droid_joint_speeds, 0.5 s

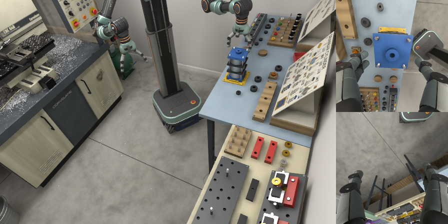R joints 7 41 118 46 -110 -70, 438 -362 1097, 12 2 -99, 0 100 2, 126, tips 0 -75 146, 12 74 147, -12 74 147. L joints 41 0 70 -1 -111 37, 610 234 1068, 0 0 -100, -80 -60 0, 104, tips 0 61 146, 12 -60 147, -12 -60 147. Torso joints 892. Base. Camera 1553 -525 1866, -65 17 -74, 41 90 -15

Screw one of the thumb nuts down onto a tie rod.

[0.00, 0.00, 0.00, 0.00, 0.00, 0.00, 0.00, 0.000, 0.000, 0.000, 0.000, 0.000, 0.000, 0.000, 0.000, 0.000, -0.40, 0.40, 0.62, 0.40, -0.07, 0.44, 0.45, 0.000, -0.016, 0.000, 0.000, 0.035, -0.002, 0.000, 0.033, -0.001, 0.000, 0.000, 0.000, 0.000]
